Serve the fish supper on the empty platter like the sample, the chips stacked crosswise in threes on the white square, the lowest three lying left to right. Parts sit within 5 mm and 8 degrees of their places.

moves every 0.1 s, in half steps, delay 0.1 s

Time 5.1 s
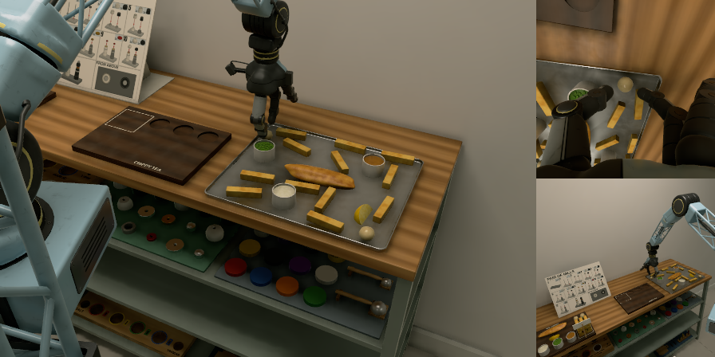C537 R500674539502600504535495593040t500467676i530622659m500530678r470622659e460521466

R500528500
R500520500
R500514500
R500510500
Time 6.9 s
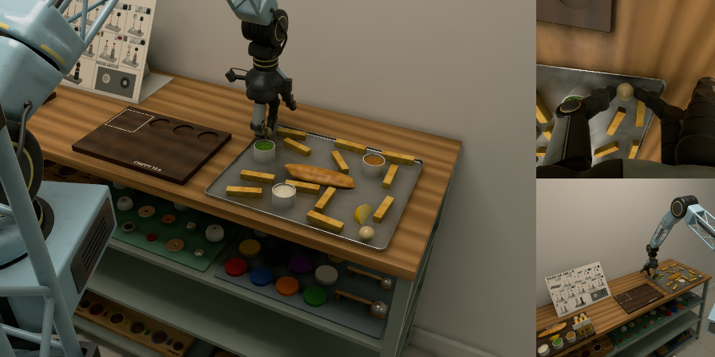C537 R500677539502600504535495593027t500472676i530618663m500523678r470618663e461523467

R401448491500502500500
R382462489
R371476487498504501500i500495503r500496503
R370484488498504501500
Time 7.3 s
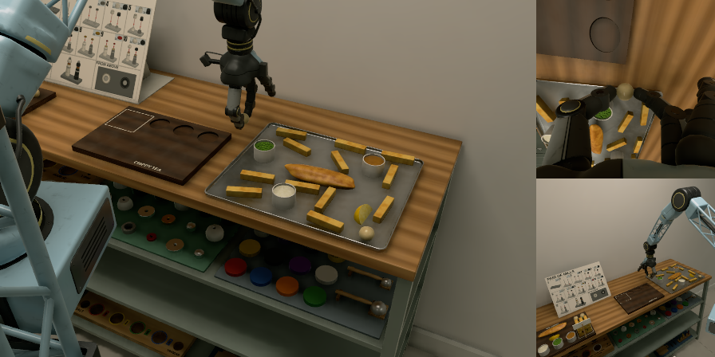C537 R483666537502600505536494593027t500472676i530618662m500523678r470618662e449512464

R371490487498504501500
R371496487498504501500
R370498488498504501500
R370500488500504500500
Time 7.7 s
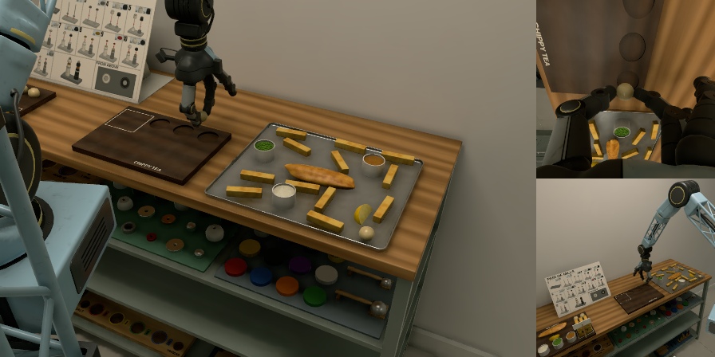C537 R457664535502600504539495592027t500472676i530613665m500523678r470614666e433505463

R370500488500504500500
R370502485500504500500
R371506487498504501500
R372508488498504501500
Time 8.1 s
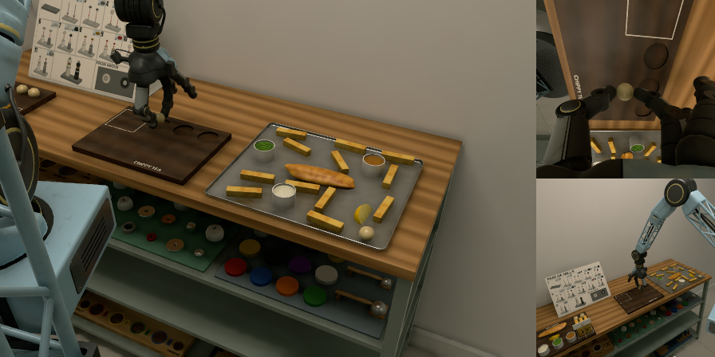C537 R431664532502600505542495591027t500472676i530613666m500523678r470614666e417502462

R382512489
R400516490
R431524493
R459530496501502502500
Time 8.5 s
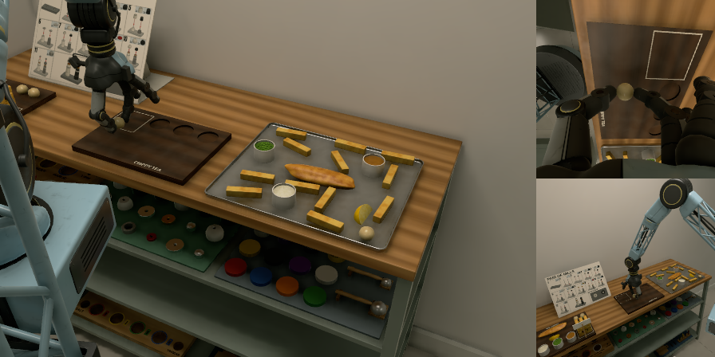C537 R407666530502600504544496590027t500472676i530613666m500523678r470614666e402502462

R483524499
hold
hold
hold
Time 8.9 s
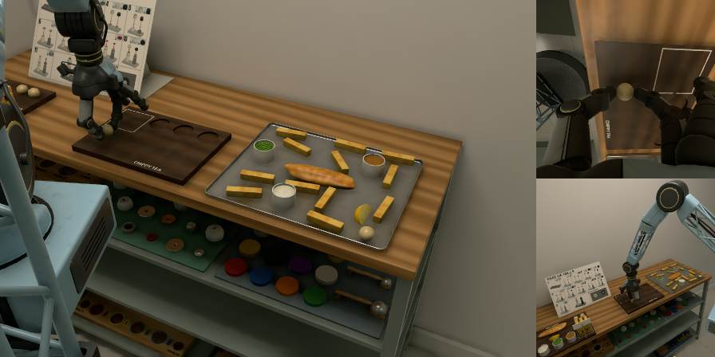C537 R401671529502600504544495589027t500472676i530613666m500523678r470614666e399505464

R500500500
R499504498
R497508495
R495516496
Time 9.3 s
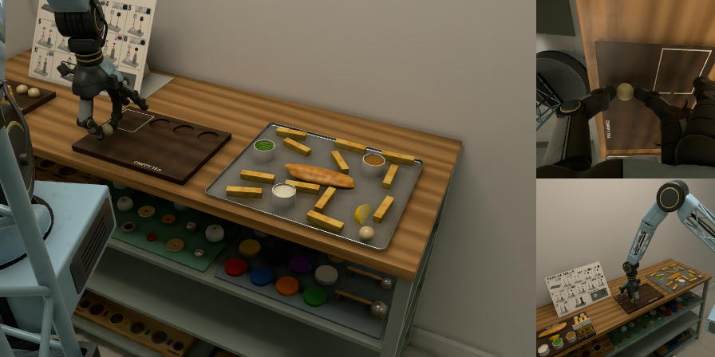C537 R401671529502600504544495589027t500472676i530613666m500523678r470614666e399505464

R496520498
R500520500
R502516499
R500512500
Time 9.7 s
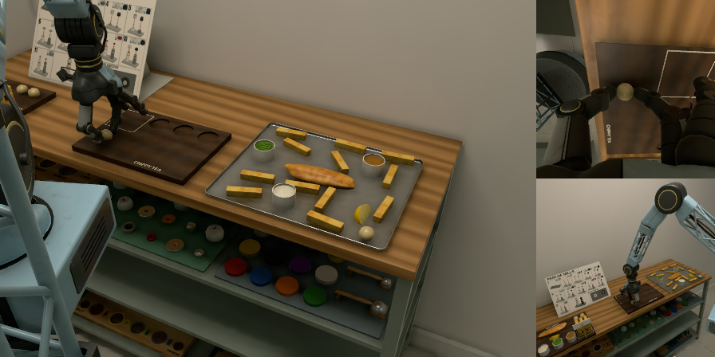C537 R401675529502600504544496590027t500472676i530613666m500523678r470614666e399507466

R500508500
hold
R500502500
hold
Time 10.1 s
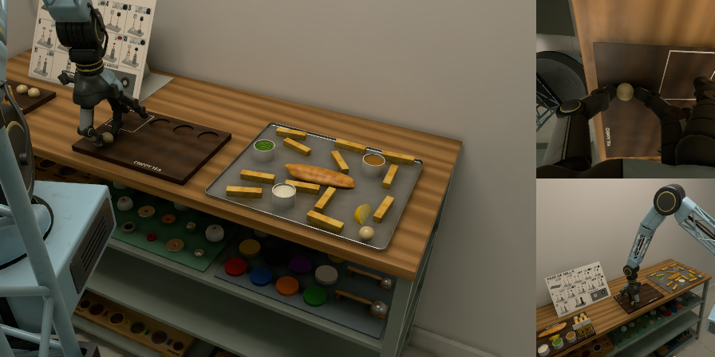C537 R401676529502600504544495590027t500472676i530613666m500523678r470614666e399508467

R500500500
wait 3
R500502500
hold
hold
R500500500m500498500
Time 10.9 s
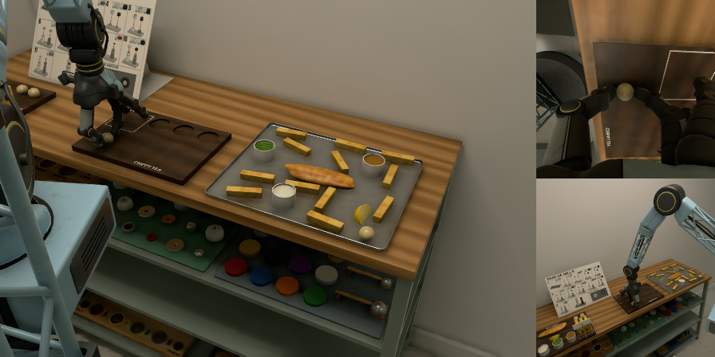C537 R401677529502600504544496590027t500472676i530613666m500523678r470614666e399508467

R500498500499498498500t500501500m500499500
Rt500499500m500501500
hold
Rt500499500m500501500
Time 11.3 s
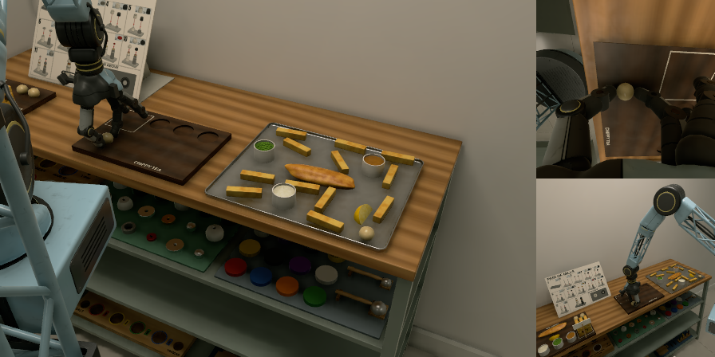C537 R401676529502600504543496590029t500472676i530613666m500524678r470614666e398508467

Rt500498500m500501500
R500488500t500496500m500503500
R500474500t500495500m500504500
R500460500t500497500i500504497m500504500r500504497
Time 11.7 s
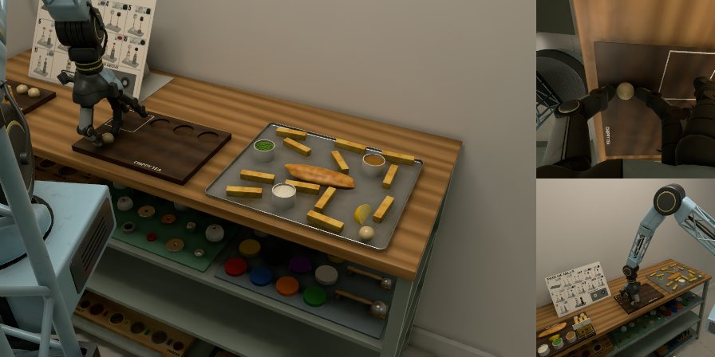C537 R401675529502600504544496590033t500469676i530613666m500526678r470614666e398508467

R502458499i500508495m500503500r500507494
R502470499i500509493m500502500r500509493
Ri500507495r500507494
Ri500504497m500501500r500505496
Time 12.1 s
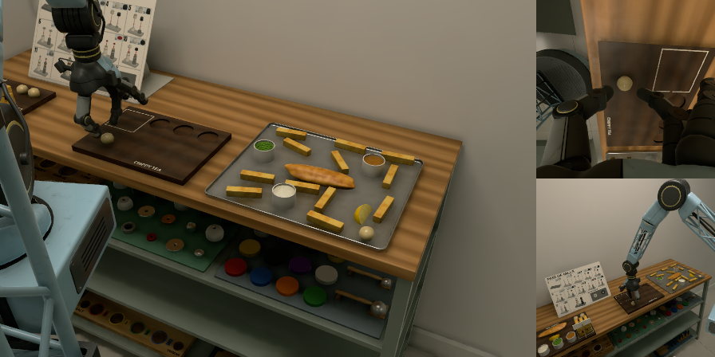C537 R401668529502600504544495590039t500467676i530621660m500530678r470621660e398503462

hold
Ri500501499
R502490499t500504500m500496500
R505470497500502500500t500506500m500495500
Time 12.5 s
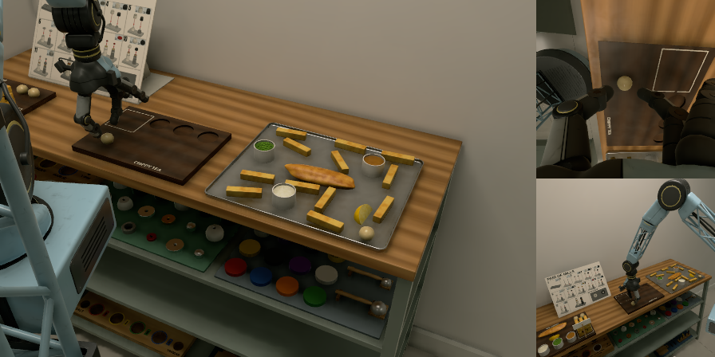C537 R401668529502600504544496590039t500467676i530623659m500530678r470624657e398503462

R527456487500506500500m500495500
R562452474501514502500t500506500m500495500
R594462462500522500500t500503499i500501499m500496499r500499501
R613470454500530500500t500503499i500499501m500496499r500495504
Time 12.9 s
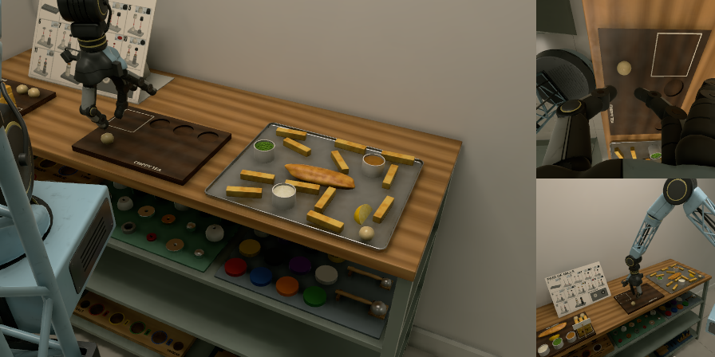C537 R409660525502600504549495587027t500474676i530623659m500524678r470624657e401498457

R622480448500536500500t500501500i500502498m500499500r500501500
R625488446500540500500t500502500i500501499m500497500r500498501
R626492448500544500500t500500501i500503497m500500501r500503498
R623494447499548498500t500502499i500502498m500497499r500501500
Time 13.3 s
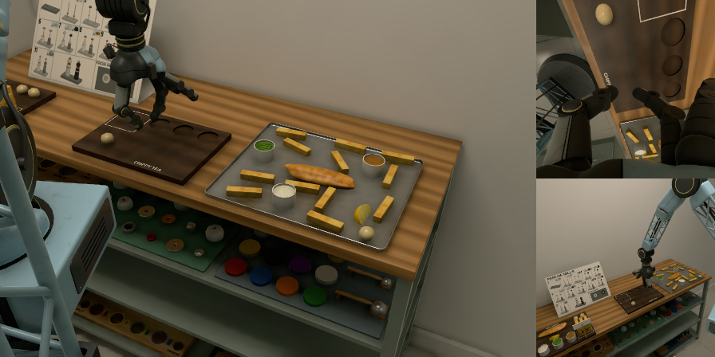C537 R433656515503600504570495572022t500476676i530622660m500522678r470622659e411492451

R623496447499550498500t500500501i500504496m500501500r500502498
R625496446499552498500t500501500
R626500448500552500500t500499500r500501499
R625500449499552498500i500505496
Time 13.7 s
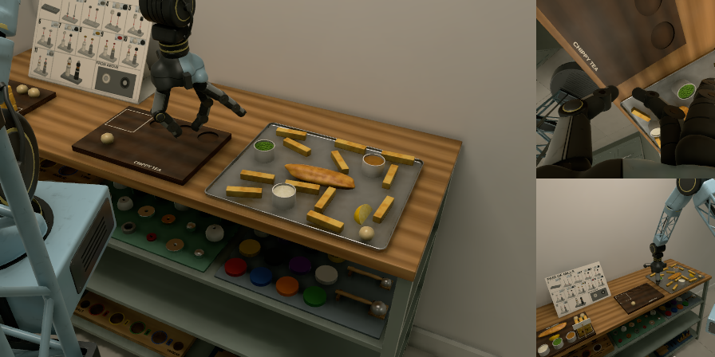C537 R458656504504600502590495543022t500476676i530621660m500521678r470624657e421491448

R623500447499552498500
R623500447499554498500i500503497
R625502446499552498500
R626504448499550498500
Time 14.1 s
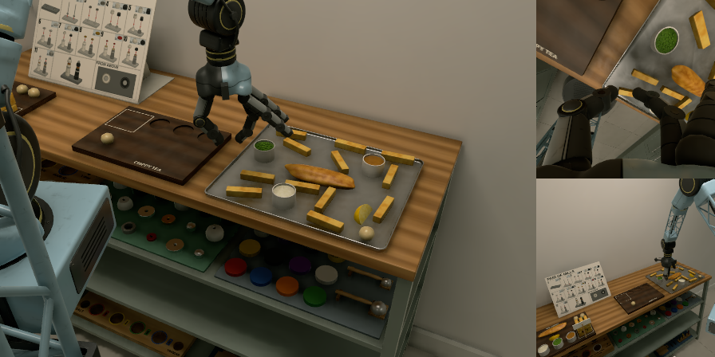C537 R483656494505600500600495507023t500475676i530625657m500522678r470625657e431492448

R625508449501548497500
R623510447501546497500
R623516447499542498500
R622522448500538500500
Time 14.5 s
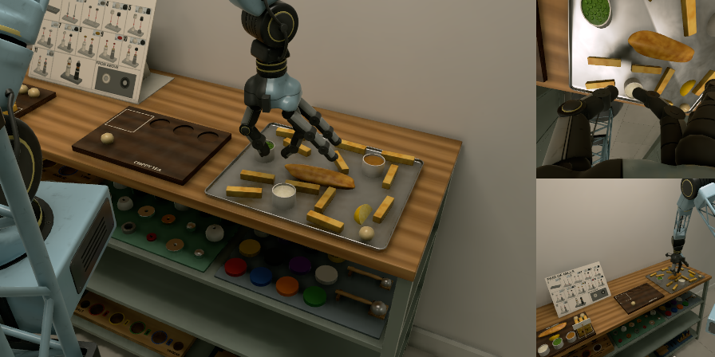C537 R508657484505600499596495474023t500475676i530625657m500522678r470625657e442496450

R614532451500532500500
R600542456501524497500
R573552469501516497500
R541556482
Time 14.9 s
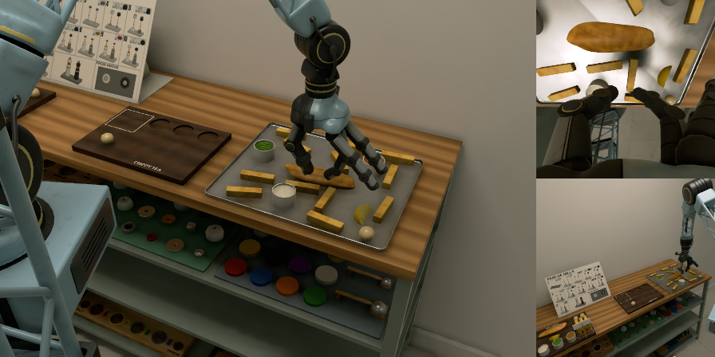C537 R530665474505600497589495455023t500475676i530625657m500522678r470625657e457504452

R517546493500504500500
hold
R500504500
hold
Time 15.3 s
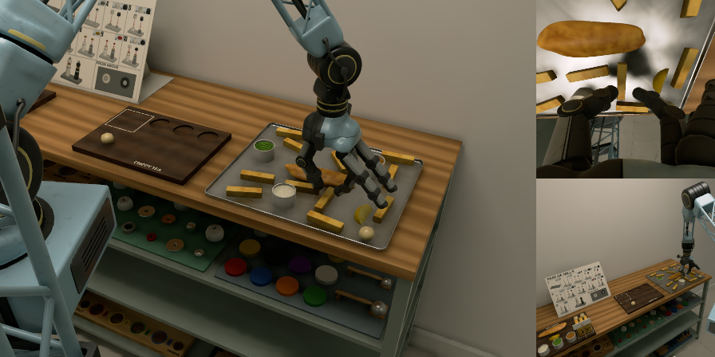C537 R534672473504600497588495452023t500475676i530625657m500522678r470625657e464511455

R500500500
hold
hold
R494508506
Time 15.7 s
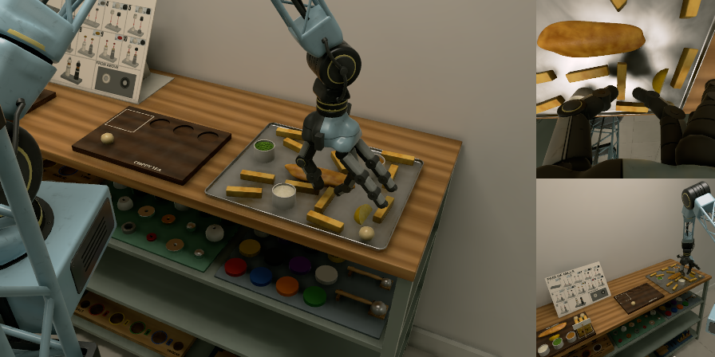C537 R534672473504600497588495452023t500475676i530625657m500522678r470625657e464511455

R491518511500502500500
R491528511
R496530505
R500526500
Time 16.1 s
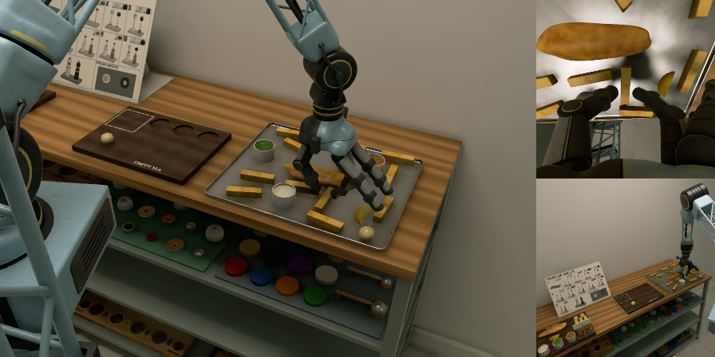C537 R532676474504600497587495452023t500475676i530625657m500522678r470625657e464513456

R500522500
R499514498
R499508498
R500504500
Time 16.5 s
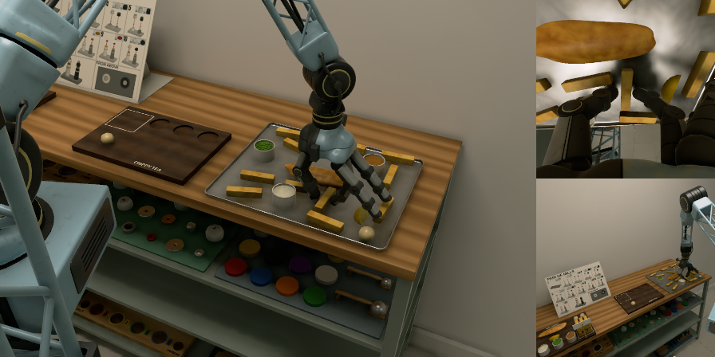C537 R532680474504600497587495451023t500475676i530625657m500522678r470625657e467516458

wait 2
R500500500
Rt500500501
Rt500503500m500497500
Rt500504500m500496500
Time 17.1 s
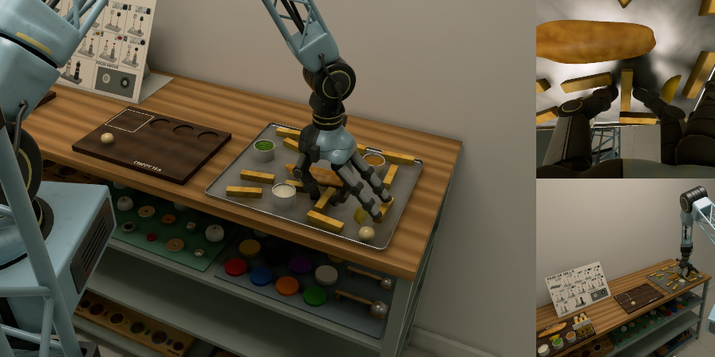C537 R532680474504600497587495451023t500476676i530625657m500522678r470625657e467516458

R500500500t500505500
Rt500505500m500496500
Rt500504500m500496500
Rt500501499i500499501m500498499r500499501
Rt500501499i500495504m500497498r500495504
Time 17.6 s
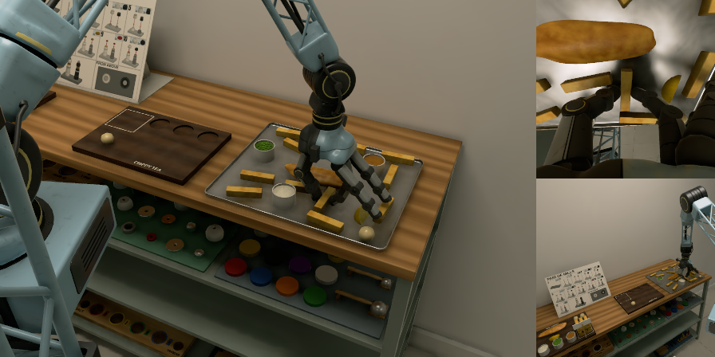C537 R532680474504600497587495451015t500480676i530625657m500518678r470625657e467516458

Rt500503499i500493506m500495498r500493506
R498488501i500493506r500493506
R497468502i500494505r500493505
R482446509502498499500i500495504r500495504
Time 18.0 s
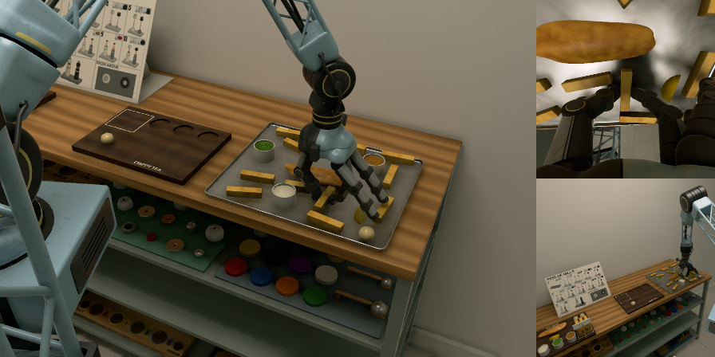C537 R532679475504600497587495452014t500480676i530618662m500518678r470618662e467516458

R458432523500492500500
R429432542500484500500
R406444557497476499500
R392460564499468498500
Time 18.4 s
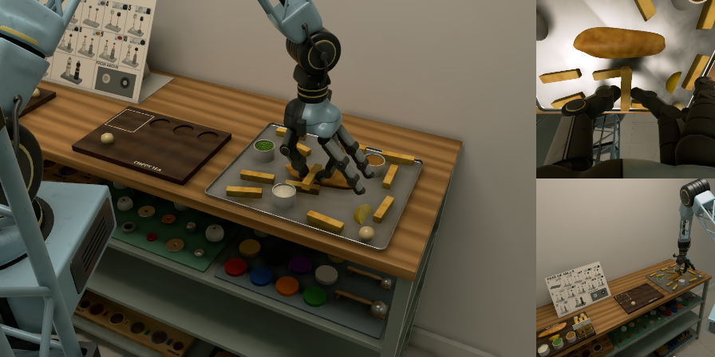C537 R520665482505600498592494460014t500480676i530615665m500518678r470614665e452504455

R386474568498462501500
R386482568499460503500i500498501m500496499r500499500
R386488568498456501500
R385492569500454500500
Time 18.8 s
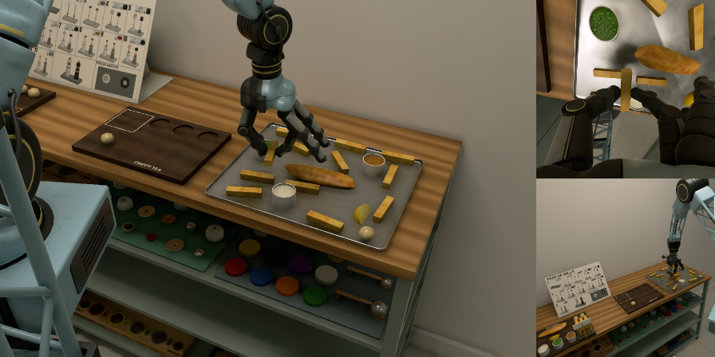C537 R500661494506600499598494483014t500480676i530613666m500518678r470613666e441500455

R383494570501452502500
R385498569501450502500
R386498568501448502500
R385500569500448500500
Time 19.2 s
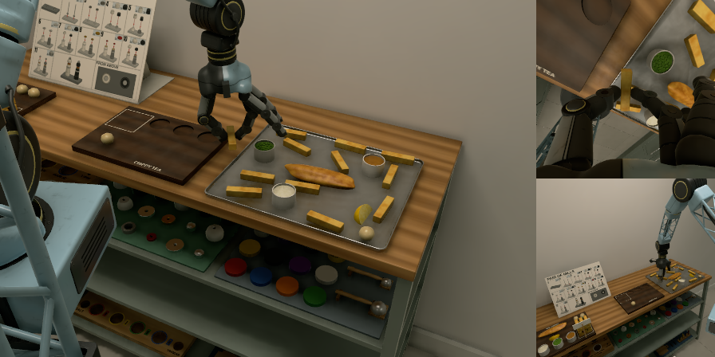C537 R477660507506600501598494517014t500480676i530612666m500518678r470613666e430498456

R383500570500448500500
R385502569498448501500
R385502569499450503500
R385504569501452502500
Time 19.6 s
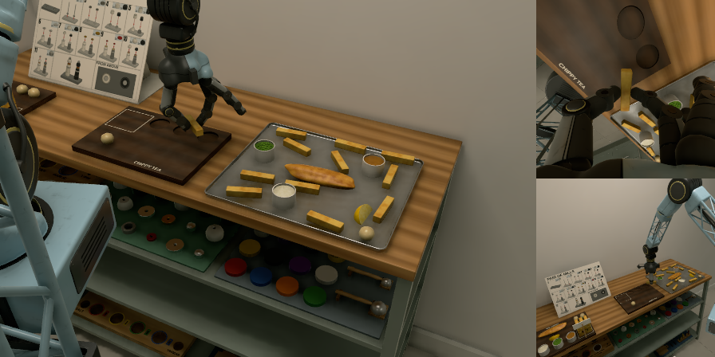C537 R454660521505600502586495551014t500481676i530612666m500518678r470613666e420498458

R385504569503452501500
R385508569501454502500
R387512568501458502500
R391520567500464500500
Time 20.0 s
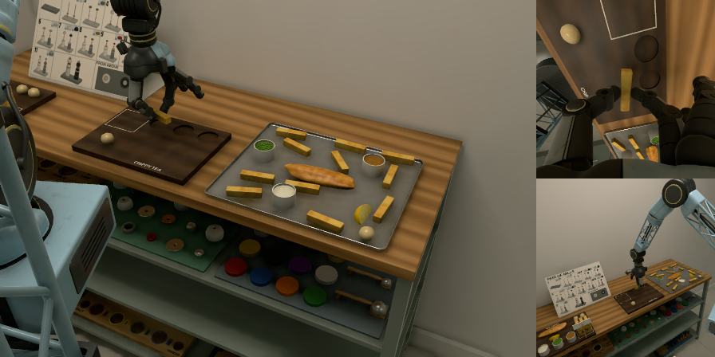C537 R430661535504600504564495576014t500481676i530612666m500518678r470613666e412501462

R390528565500468500500
R402538558501474502500
R423546546501480502500
R452548529503488501500
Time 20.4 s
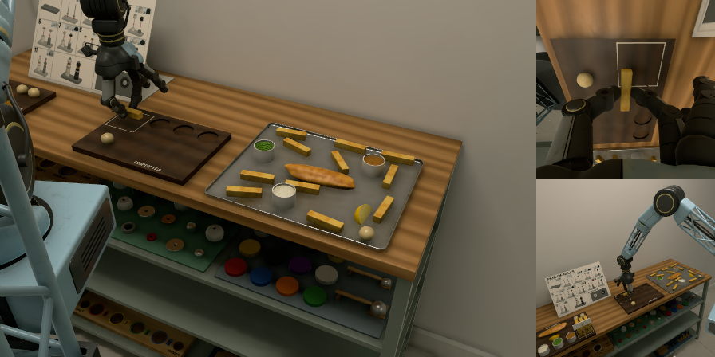C537 R410668547503600504547495588014t500481676i530612666m500518678r470613666e403510469

R474546515
R492534506
hold
hold
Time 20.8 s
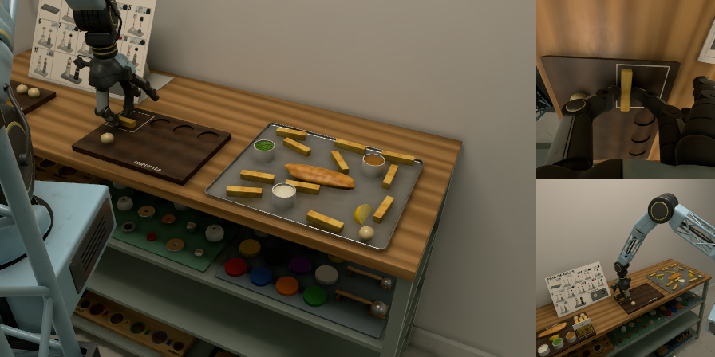C537 R404676551503600505543494590014t500481676i530612666m500518678r470613666e400517474

hold
hold
R502504499t500502499m500497499
R502504499t500501500m500499500
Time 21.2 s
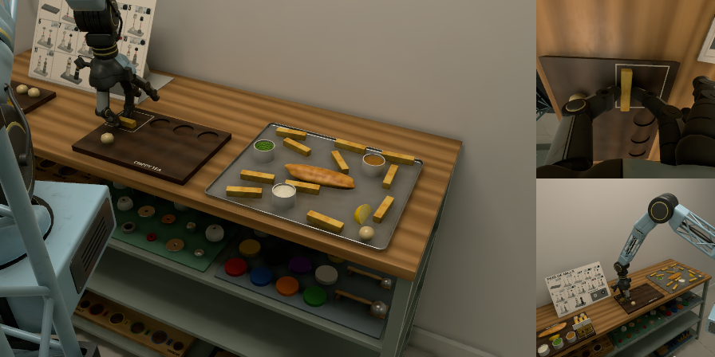C537 R405676551502600505544494590014t500481676i530612666m500518678r470613666e400517474

R502504499t500499500m500501500
hold
Rt500499500m500501500
R500496500t500498500m500501500
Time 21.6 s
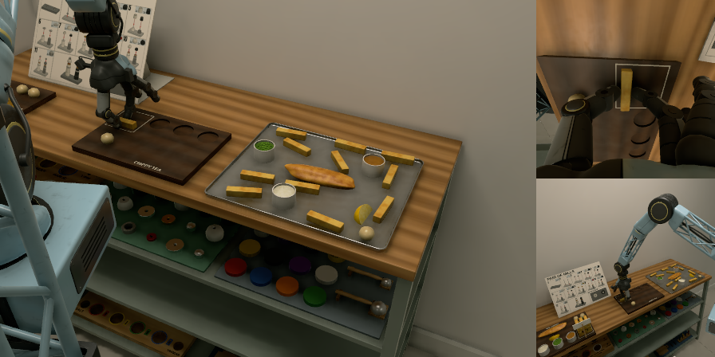C537 R405677550502600505544494590016t500480676i530612666m500519678r470613666e400517475

R502480499t500496500m500503500
R510458493500502500500t500492500i500504497m500506500r500504497
R534444475500508500500t500490500i500508494m500510500r500507495
R561442455500514500500t500488500i500509493m500512500r500509494
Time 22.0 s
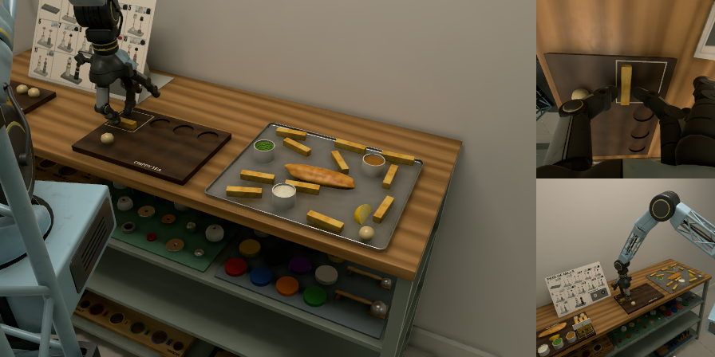C537 R406671550503600505544494589025t500475676i530614665m500523678r470615664e401515473

R585452437498522501500t500488500i500508494m500512500r500507494
R599464425498528501500t500488500i500505496m500512500r500505496
R607476420497534499500t500488500i500503497m500512500
R607484420497538499500t500487500m500512500
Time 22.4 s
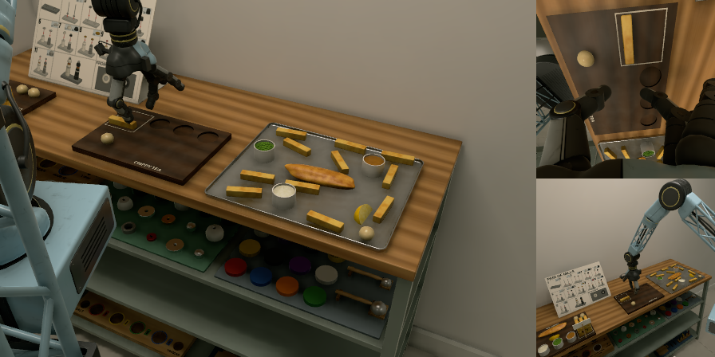C537 R423663537503600505558494581052t500462676i530623658m500537678r470624658e407504464

R607488420498542501500t500487500m500512500
R607492420498544501500t500488500i500501499m500511500
R609496418498546501500
R607498420497548499500
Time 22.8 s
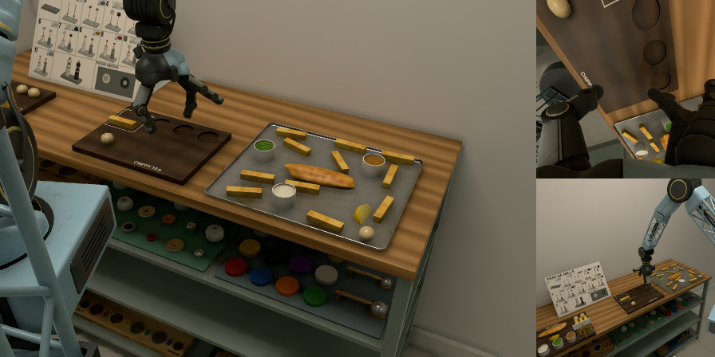C537 R445660520503600503579495561079t500448676i530624657m500551678r470625657e416497457

R607500420499550498500
R607498420500550500500
R608500417498550501500
R609500418498550501500
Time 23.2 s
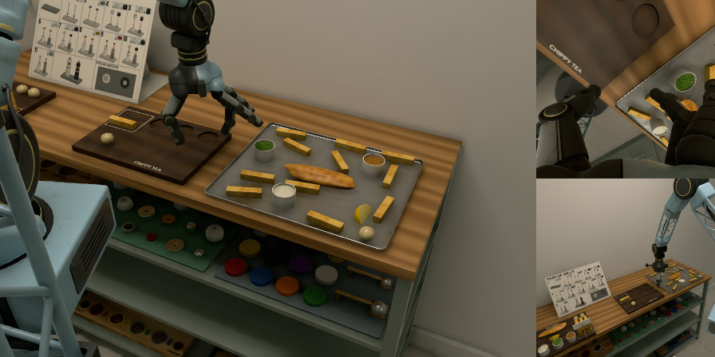C537 R466660504504600502595496530084t500445676i530624657m500553678r470625657e425495453

R610500420499550498500
R607500420499550498500t500499500
R606502418500548500500
R609504418498546501500
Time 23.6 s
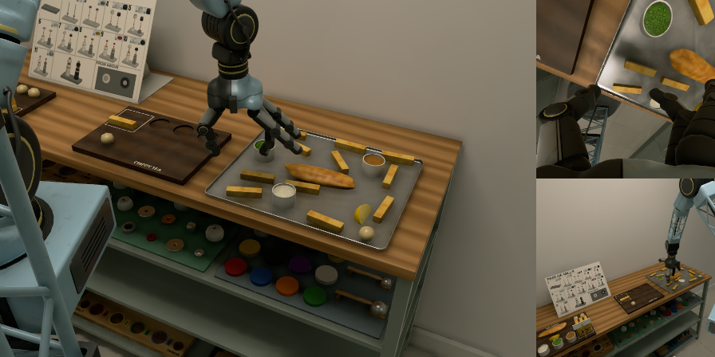C537 R488660488504600500600496495085t500445676i530624657m500553678r470625657e435494450

R609506418498542501500
R607508420500540500500
R606512421500538500500
R606516421499534498500
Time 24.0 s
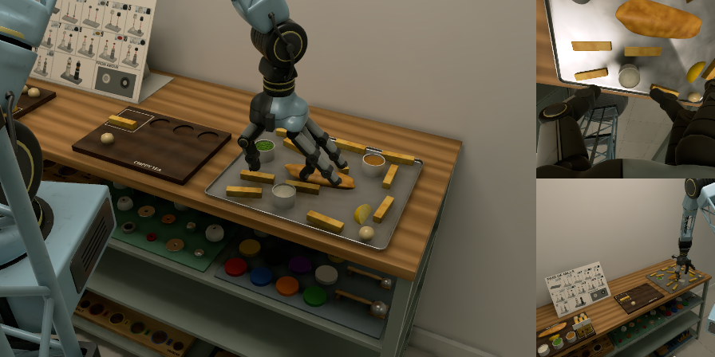C537 R510662472502600499594498466085t500445676i530624657m500553678r470625657e448496447

R597526426499528498500
R582534436500522500500
R557542455500514500500
R532546476
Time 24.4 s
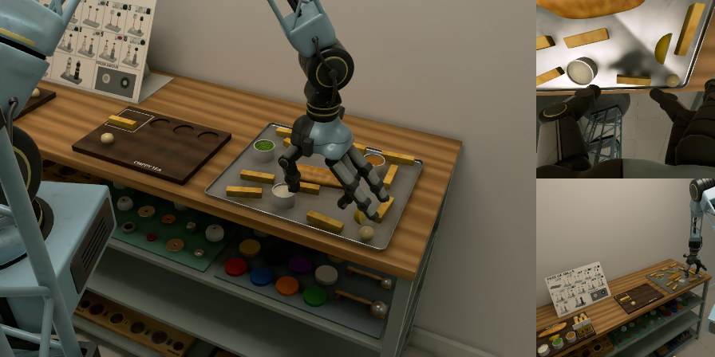C537 R528667458502600499586498449085t500445676i530624657m500553678r470625657e463501445

R509532492
R503512498501500497500
hold
hold
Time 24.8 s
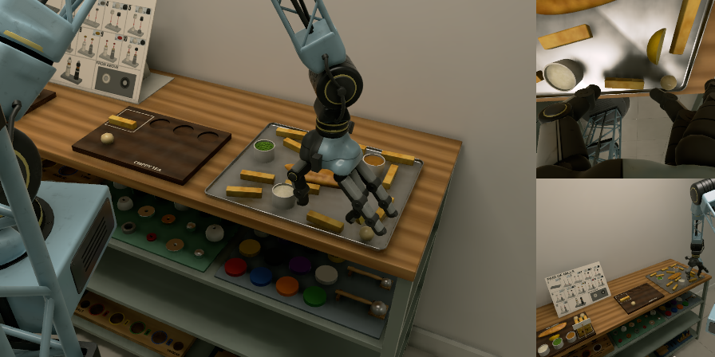C537 R531673456502600499585497448085t500445676i530624657m500553678r470625657e469506445

hold
hold
R500514500500502500500
R501530502
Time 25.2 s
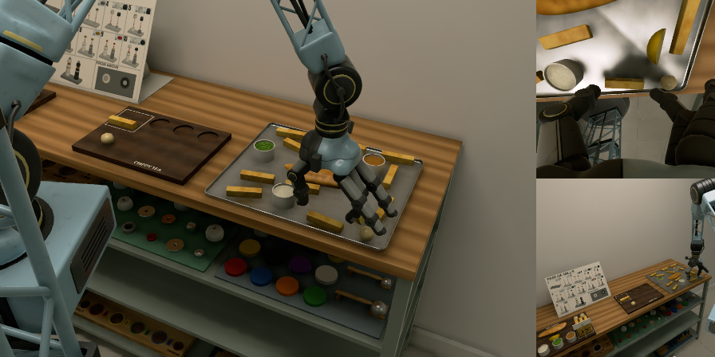C537 R531673456503600499585497448085t500445676i530624657m500553678r470625657e469506445

R501538502500502500500
R501530502
R499522498
R499514498
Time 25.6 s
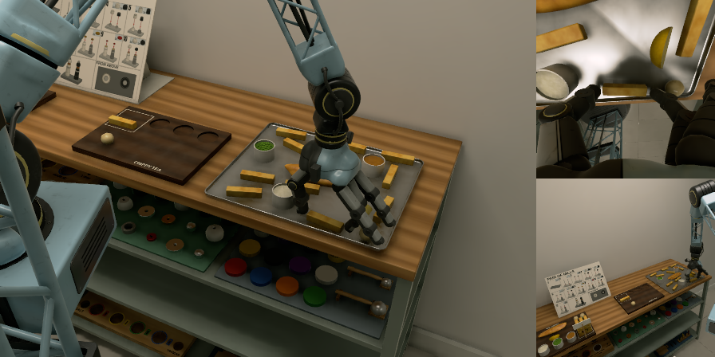C537 R531679456502600498585497447085t500445676i530624657m500553678r470625657e473510447

hold
hold
R498502501t500501500m500498500
Rt500505500m500495500
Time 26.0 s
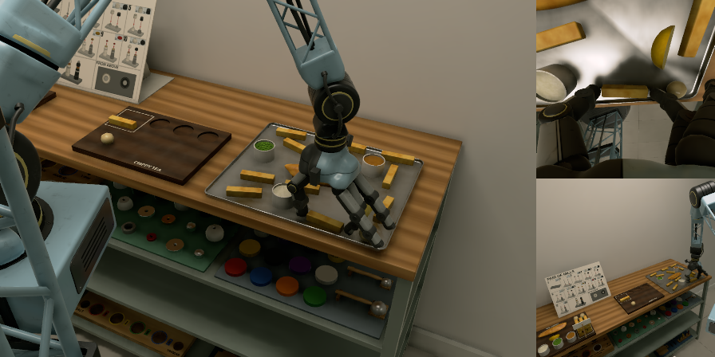C537 R531680456502600499585497447085t500445676i530624657m500553678r470625657e474511447

hold
R500500500t500505500m500495500
Rt500505500m500495500
Rt500500499m500499500
Rt500502500i500498502m500496500r500498501
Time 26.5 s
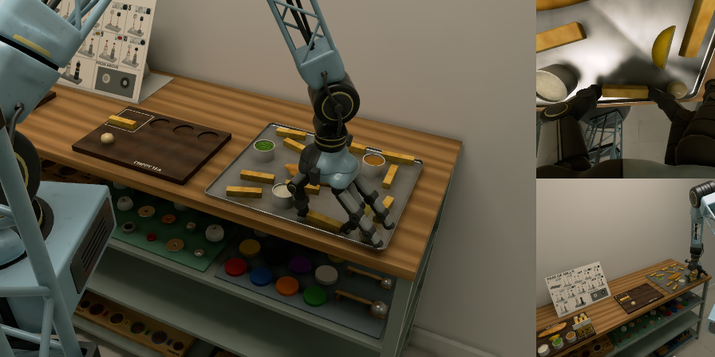C537 R531680456502600499585497447077t500448676i530624657m500548678r470625657e474511447

Ri500496503r500496503
R500496500t500503500i500495504r500495505
R498480501i500495504m500496499r500494505
R494460506t500503500i500497503r500494505
R477438523i500497503r500495504
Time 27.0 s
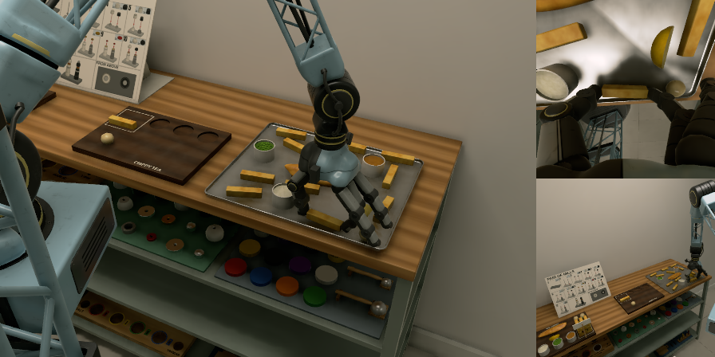C537 R531678456502600499584497447076t500448676i530619661m500547678r470618662e473510447

R453430541i500496503r500496503
R428438565t500503500i500495504
R412452577498498501500
R404468587498496501500
